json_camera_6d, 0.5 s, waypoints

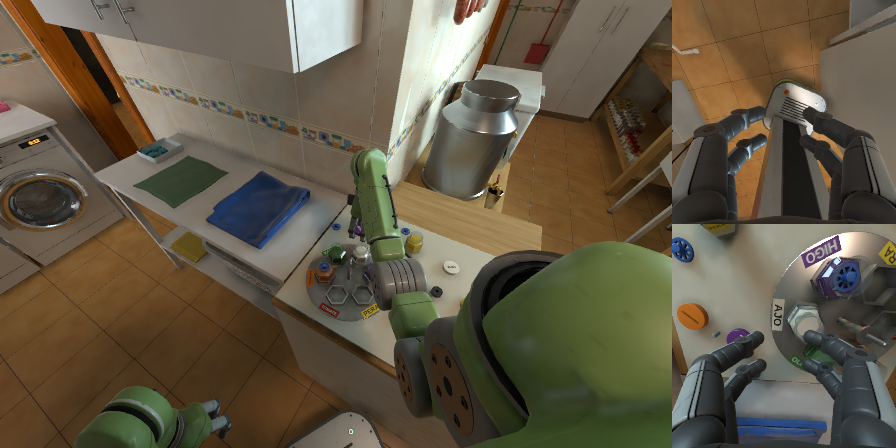R 85 21 834, 0 68 73, -40 67 -63, 43, tips 18 -29 146, 18 30 146, -18 29 147, -18 -30 146. L -263 429 503, 0 68 74, 67 -54 50, 40, tips 18 28 147, 18 -28 146, -18 -28 146, -18 28 147. Base. Camera 759, 0 -68 -74
{"right": {"position": [0.085, 0.021, 0.834], "rotation": [0.917, 0.289, -0.275, -0.399, 0.670, -0.627], "gripper": 0.043, "thumb": [0.018, -0.029, 0.146], "index": [0.018, 0.030, 0.146], "middle": [-0.018, 0.029, 0.147], "ring": [-0.018, -0.030, 0.146]}, "left": {"position": [-0.263, 0.429, 0.503], "rotation": [-0.739, -0.498, 0.453, 0.674, -0.544, 0.500], "gripper": 0.040, "thumb": [0.018, 0.028, 0.147], "index": [0.018, -0.028, 0.146], "middle": [-0.018, -0.028, 0.146], "ring": [-0.018, 0.028, 0.147]}, "base": [0.000, 0.000, 0.000]}

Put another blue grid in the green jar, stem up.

{"right": {"position": [0.085, 0.015, 0.846], "rotation": [0.924, 0.279, -0.261, -0.383, 0.678, -0.628], "gripper": 0.043, "thumb": [0.018, -0.029, 0.146], "index": [0.018, 0.030, 0.146], "middle": [-0.018, 0.029, 0.147], "ring": [-0.018, -0.031, 0.146]}, "left": {"position": [-0.263, 0.429, 0.503], "rotation": [-0.739, -0.498, 0.454, 0.674, -0.544, 0.500], "gripper": 0.040, "thumb": [0.018, 0.028, 0.147], "index": [0.018, -0.028, 0.147], "middle": [-0.018, -0.028, 0.147], "ring": [-0.018, 0.028, 0.147]}, "base": [0.000, 0.000, 0.000]}
